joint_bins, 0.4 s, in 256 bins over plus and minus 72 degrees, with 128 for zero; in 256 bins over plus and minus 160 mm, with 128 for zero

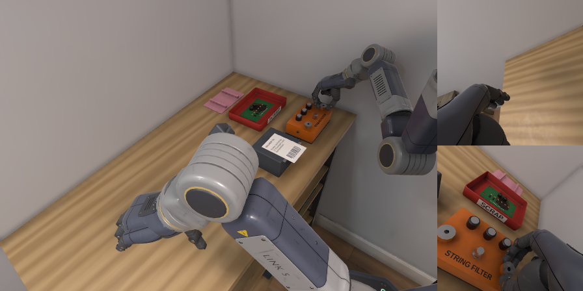R joints 26 7 50 101 23 -82 -50, 281 -519 73, -1 0 -100, 90 -43 -1, 18, tips 15 32 123, 24 65 125, 6 65 124, -10 40 64, -21 39 57. L joints -4 42 -3 99 -2 -104 6, 553 154 277, 0 0 -100, -100 0 0, 96, tips 15 12 123, 21 -106 124, 4 -106 125, -13 -107 122, -28 -104 102. Torso joints 698. Base. Camera 377 324 697, 25 -66 -71, -96 -27 -9

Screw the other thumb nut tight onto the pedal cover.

109 113 113 138 80 147 229 7 128 128 128 128 127 128 128 127 128 128 128 125 129 129 126 128 128 128 128 128 128 128 255 128 128 128 128 128 128 128 128 128 128 128 128 128 128 128 128 128 128 128
